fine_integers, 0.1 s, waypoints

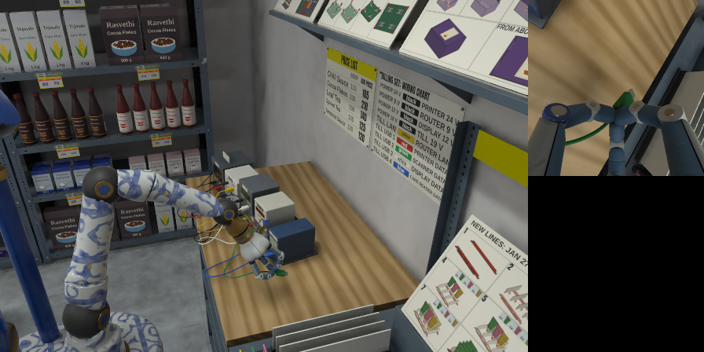R 580 -34 955, 48 -25 -84, -3 -96 27, 1, tips 0 -9 133, 5 3 131, -8 6 133. Base. Camera 139 -906 1790, 38 80 -46, 90 -44 -2
58019,-3361,95535,27760,554,7146,66,0,-923,13278,479,300,13088,-818,596,13304,0,0,0

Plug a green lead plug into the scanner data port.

55836,208,96305,27807,668,7073,56,0,-23,12677,-421,-200,12388,282,-204,12403,11,-8,-1
